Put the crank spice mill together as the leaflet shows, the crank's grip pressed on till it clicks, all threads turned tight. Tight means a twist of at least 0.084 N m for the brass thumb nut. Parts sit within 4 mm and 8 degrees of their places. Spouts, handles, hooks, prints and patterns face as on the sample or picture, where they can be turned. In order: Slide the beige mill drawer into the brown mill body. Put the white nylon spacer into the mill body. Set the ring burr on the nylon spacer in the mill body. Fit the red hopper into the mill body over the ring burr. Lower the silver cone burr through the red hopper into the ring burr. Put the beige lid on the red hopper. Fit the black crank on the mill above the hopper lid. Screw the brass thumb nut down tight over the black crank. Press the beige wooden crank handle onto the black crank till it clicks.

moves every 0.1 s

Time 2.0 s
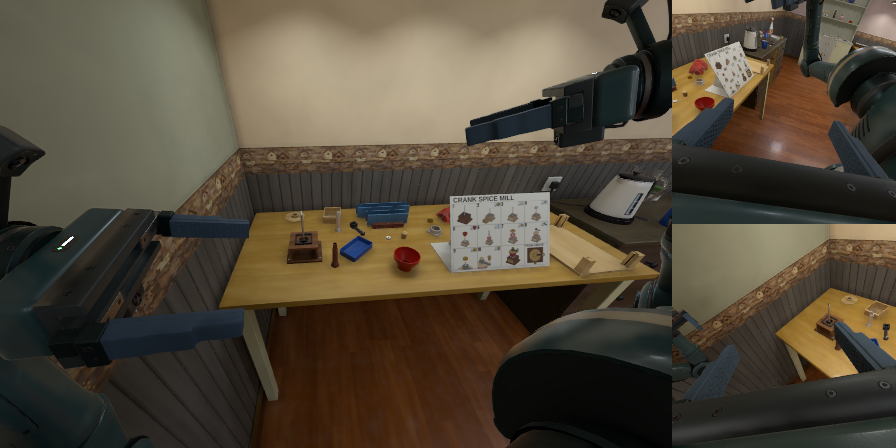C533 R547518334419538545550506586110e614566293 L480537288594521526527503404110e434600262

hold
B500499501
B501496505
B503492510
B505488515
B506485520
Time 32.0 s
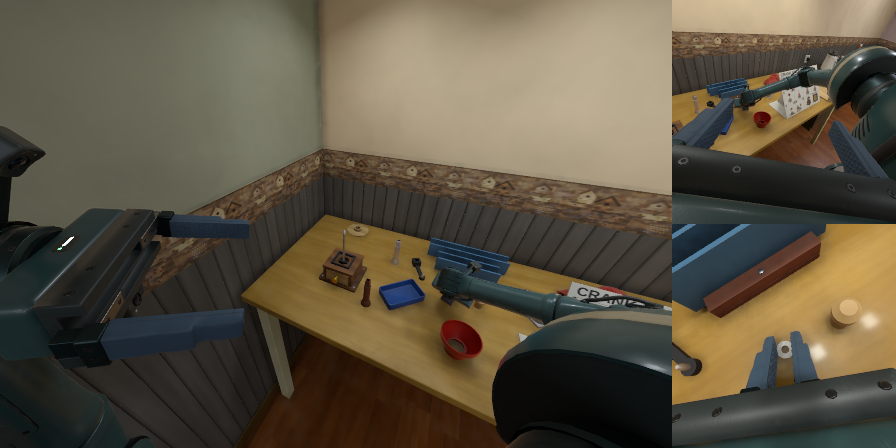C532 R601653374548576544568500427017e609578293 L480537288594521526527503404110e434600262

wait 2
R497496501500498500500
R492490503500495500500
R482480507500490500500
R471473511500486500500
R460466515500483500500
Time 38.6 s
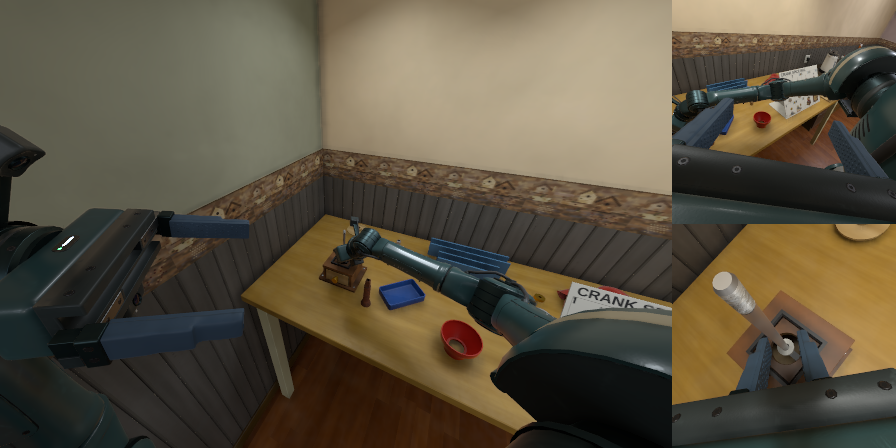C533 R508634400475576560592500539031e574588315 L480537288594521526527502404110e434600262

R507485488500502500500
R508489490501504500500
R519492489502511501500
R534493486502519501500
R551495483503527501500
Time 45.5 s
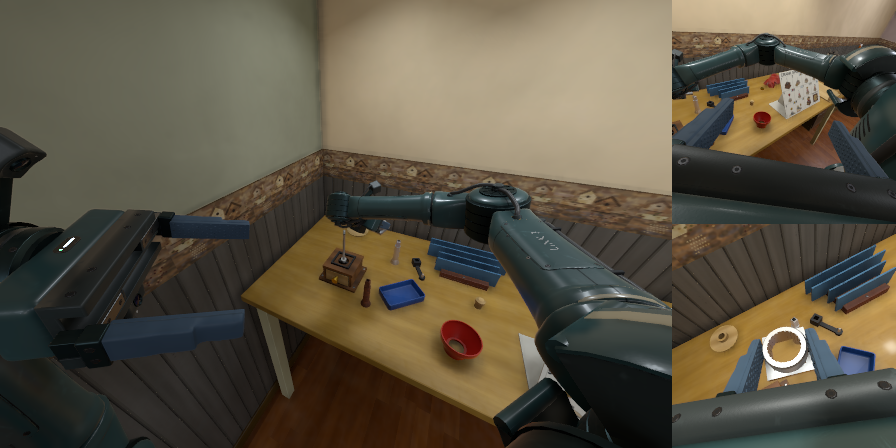C533 R533596399558556559571500430048e567549331 L480538288594521526527502404110e434600262

R440487507501485500500e466495506
R442495505500485500500
R455508502500487500500
R469519501500489500500
R485530501500493501500
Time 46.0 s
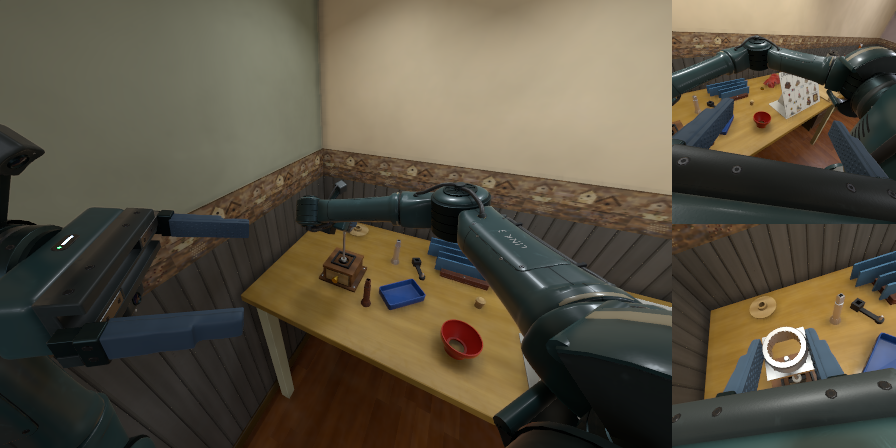C533 R509599401543556571585500448048e553549333 L480537288594521526527502404110e434600262

R495538500
R500543500
R500544500
R500543500
R500540499
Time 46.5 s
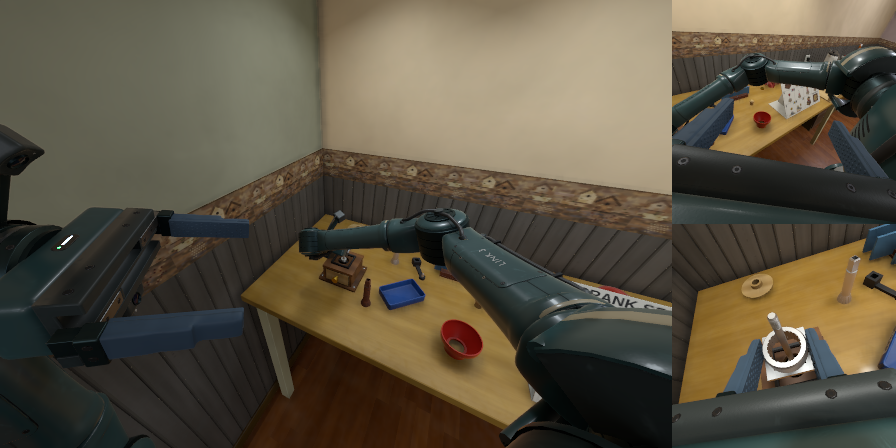C533 R509622401542556571586500449048e548561331 L480537288594521526527502404110e434600262

R500530499
R500520499e492506498
R500509500e493499500
hold
hold
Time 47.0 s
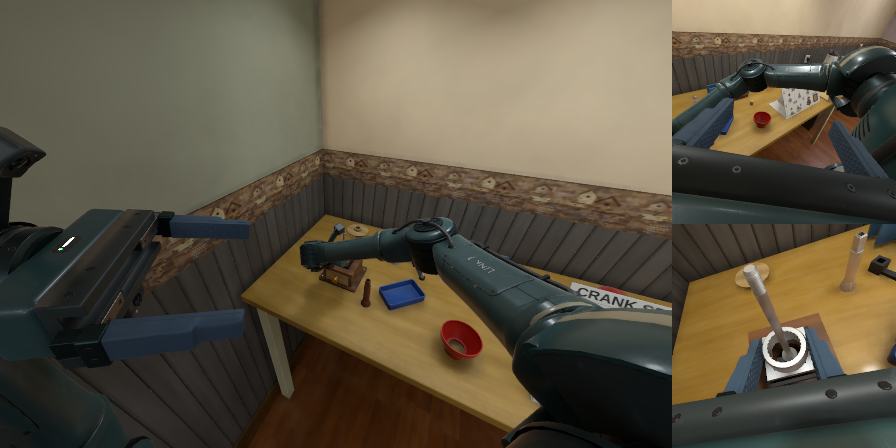C533 R509630401542556571586500449048e545565330 L480538288594521526527502404110e434600262

hold
R501502501
R501506501
R501508500
R500507500
R500506500
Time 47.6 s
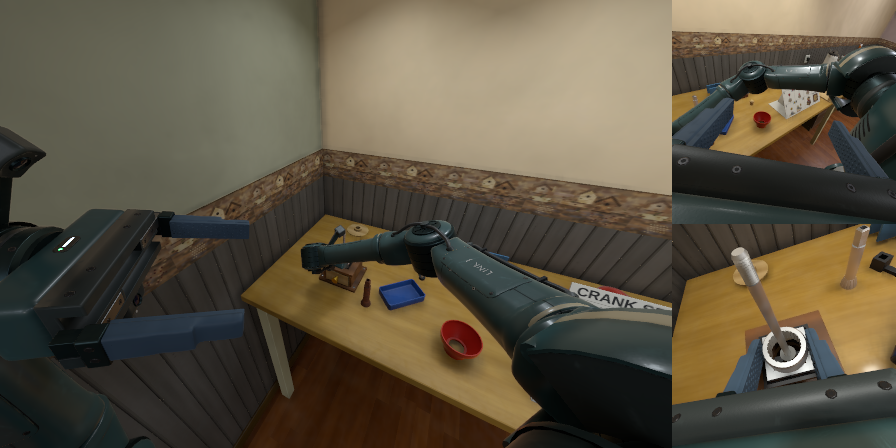C533 R509632402542556571586500449048e544566329 L480538288594521526527502404110e434600262

R500505499
R500503499
hold
hold
R500501500500500500513
hold
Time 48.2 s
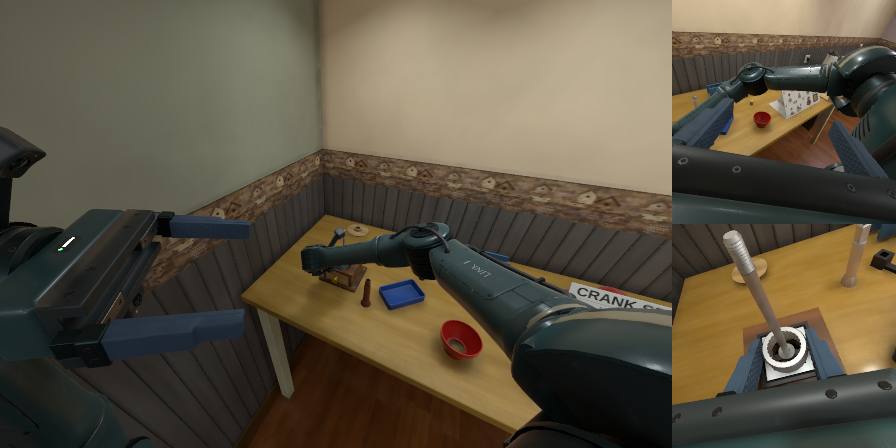C532 R509634402542556571586500449049e543567329 L480538288594521526527503404110e434600262

hold
hold
R498497496
R494492489
R494487483
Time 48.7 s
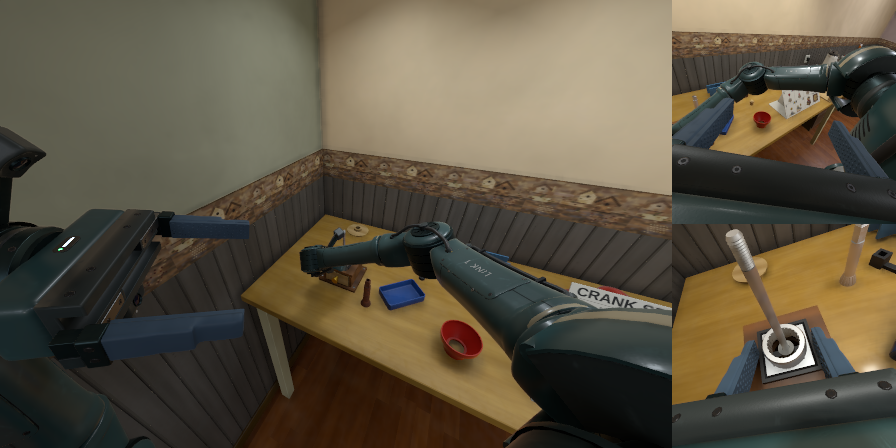C533 R508632399542556571586500449061e544566329 L480538288594521526527502404110e434600262

R498485480499501501500
R509484473498503501500
R521481464497505502500
R533481456496507502540
R541482453496509503540e546486498
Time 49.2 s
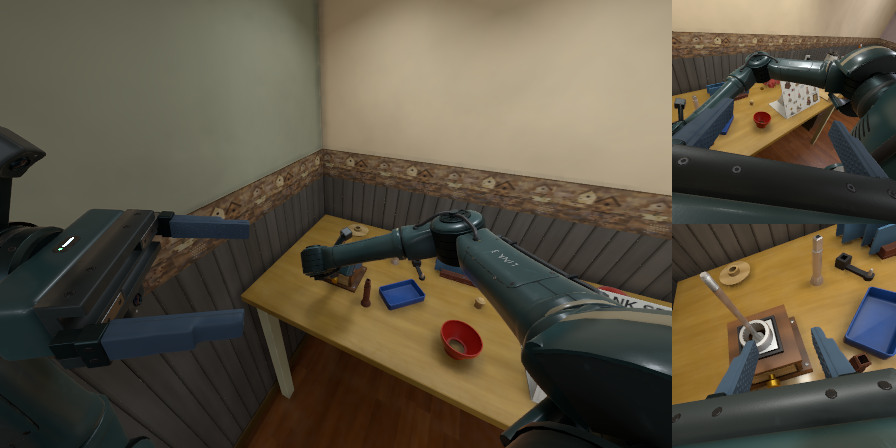C533 R515623383544560566583501444063e558561331 L480538288594521526526502404110e434600262

R545489452495510503540e542480497
R548497452494511504538e543484493
R550505453494511504500e543494488
R552511453494512504500
R551516455494511504500
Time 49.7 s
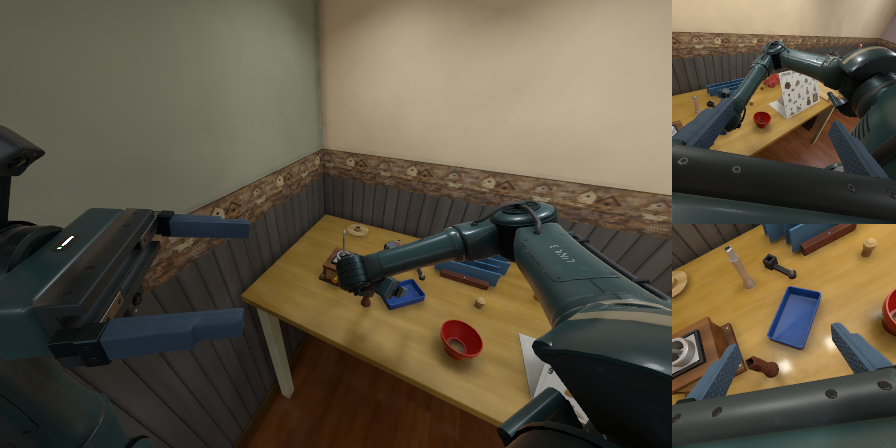C533 R539622358550569552571501430108e581555326 L480537288594521526526502404110e434600262

R550518457495510505500
R551520457495509505500
R551519458496509504500
R547518461497508503500
R540515468497506503500
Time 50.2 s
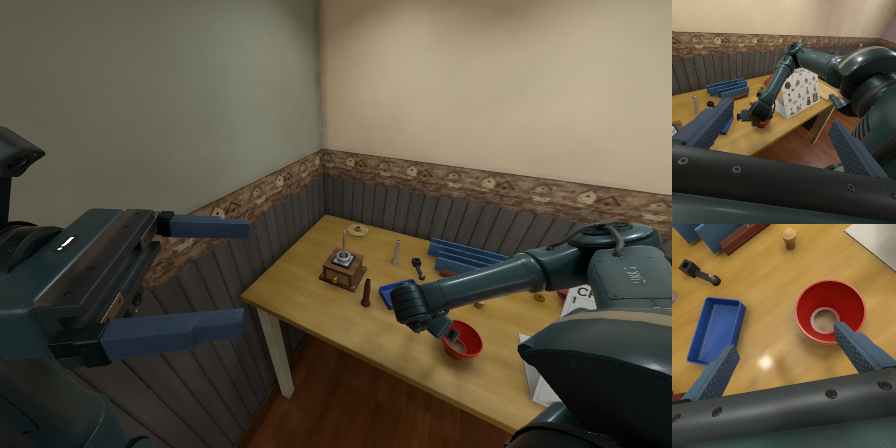C532 R565631336552576539559501419110e603556310 L480537288594521526526502404110e434600262

R532512475498505502500
R522509484498504501500
R512506492499502501500
hold
hold
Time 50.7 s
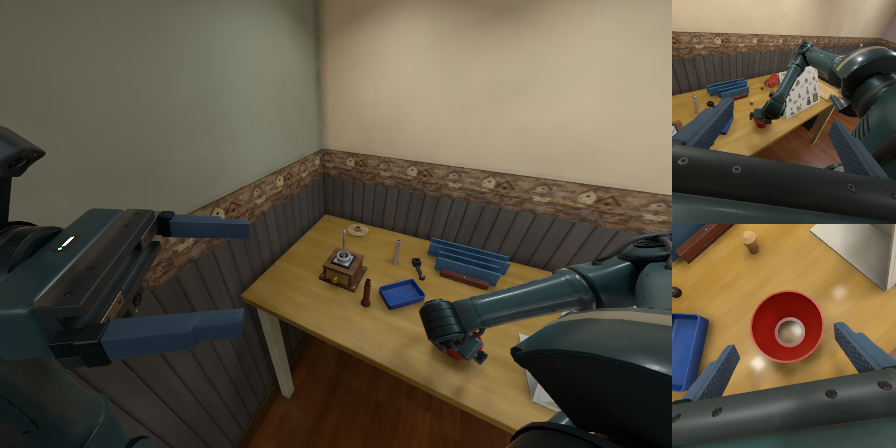C533 R575635328551579534555500416110e611554302 L480537288594521526527502404110e434600262

R500500500
hold
R504503502
R511509504
R515514506
R515518507
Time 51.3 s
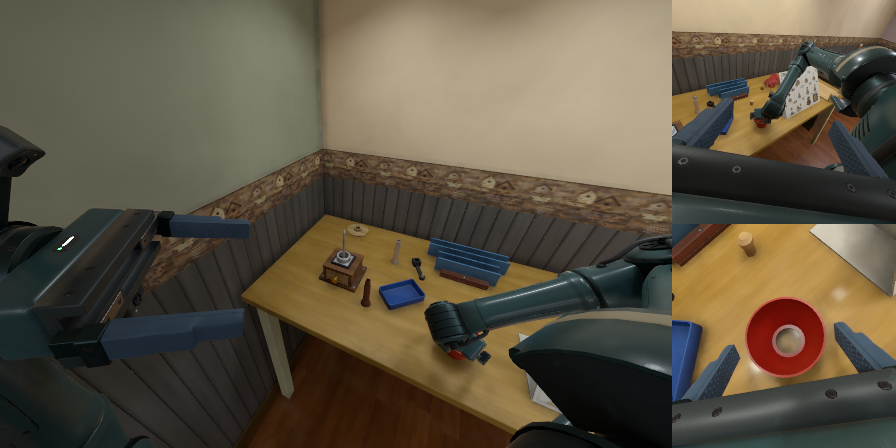C533 R580640330552579534555500416110e612554301 L480537288594521526527502404110e434600262

R512517508
R508513506
R505508503
R502503501
hold
hold
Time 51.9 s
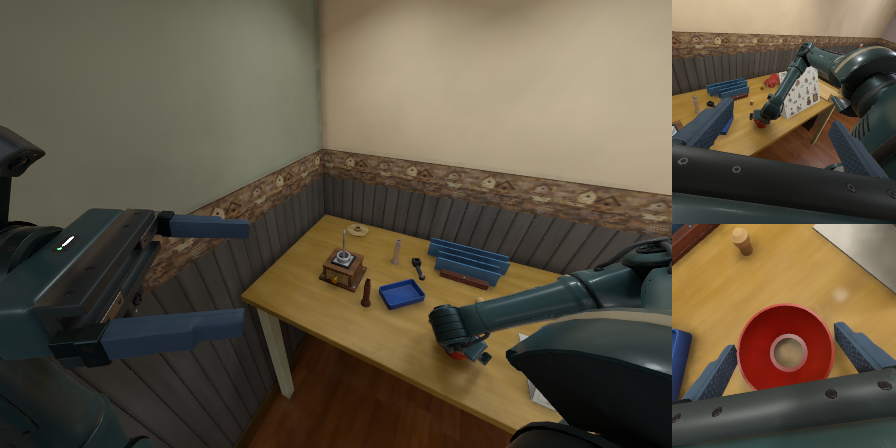C533 R583644332551579534555500416110e612555301 L480537288594521526527502404110e434600262

R500500500500500500483
hold
hold
hold
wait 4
R498496502500499500500
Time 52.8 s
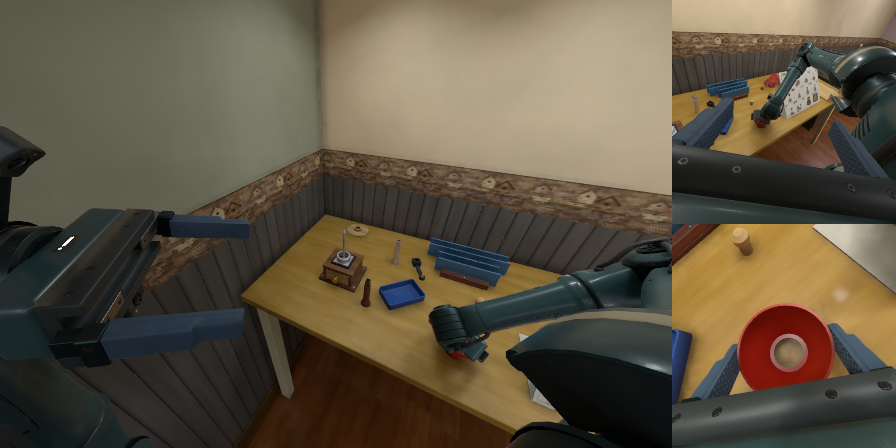C533 R583644332551579534555500416097e612554301 L480537288594521526527502404110e434600262

R495491506500498500500
R486484517500496500500
R478480527500494500500
R469475535500492500500
R464471540500491500500e483495521
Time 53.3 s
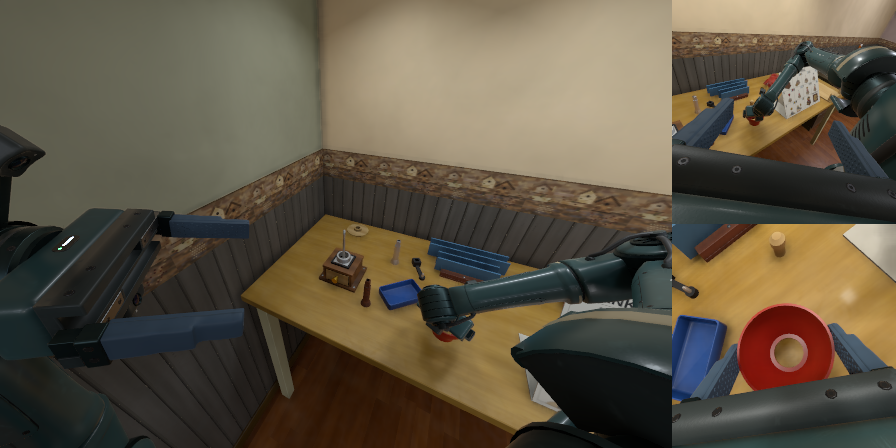C533 R575636342548579538562500421097e610554304 L480537288594521526527502404110e434600262

R460468542501490500500
R460467542501490500500
R459467540500489500500
R460466538500489500500
R459464537501488500500
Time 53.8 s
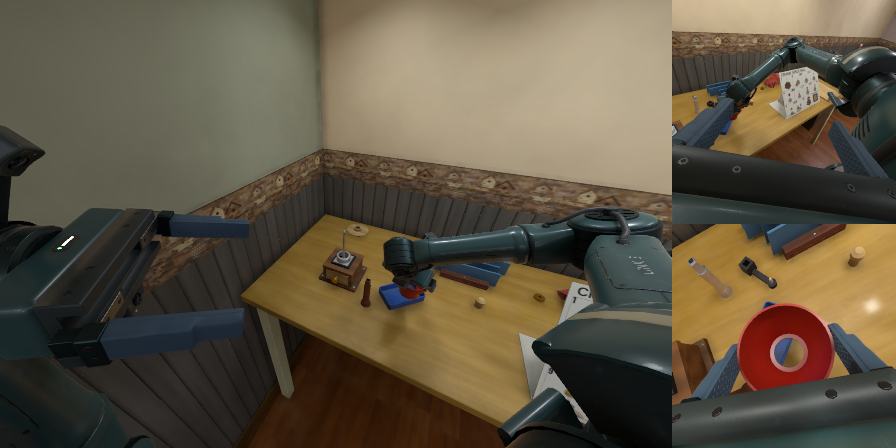C533 R554619364540579546575500434097e598551315 L480537288594521526527502404110e434600262

R458463535501487500500
R457462535501485500500e476485517
R458462534500484500500
R457462533500482500500
R456463532500480500500
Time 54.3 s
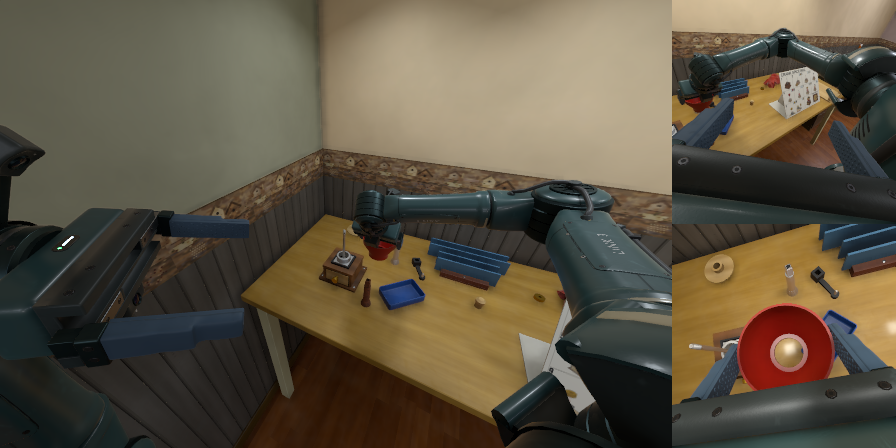C533 R534602381528579554589500454097e586545324 L480537288594521526527502404110e434600262

R455465533501477500500
R456471534501476500500
R462486533501476500500
R469501530501478500500
R482517520501485500500e491505503
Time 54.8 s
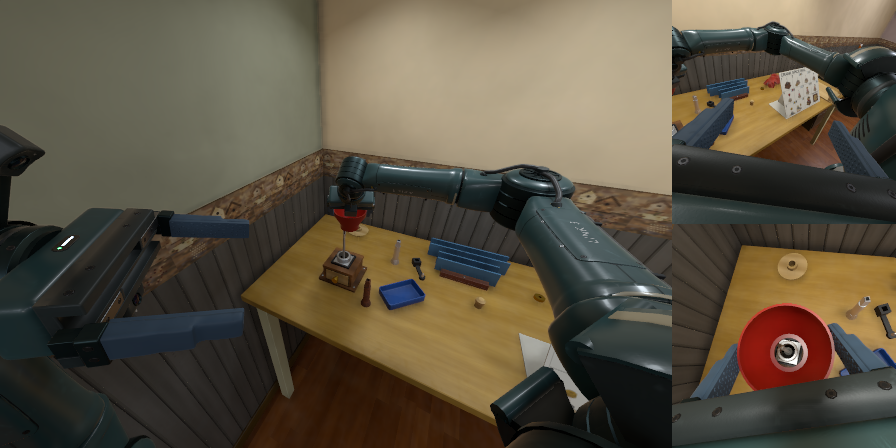C533 R511590400502579561600500497097e575542329 L480537288594521526527502404110e434600262

R491528511500491500500
R498539504500496500500
R500545501
R500544499
R500540499
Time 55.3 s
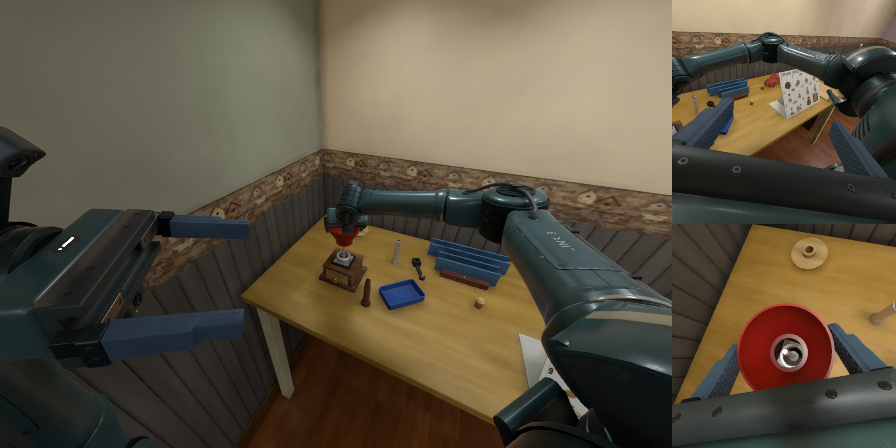C533 R508609403497579562600500505097e572550329 L480538288594521526527502404110e434600262

R500530499
R500521499
R500510500
hold
hold
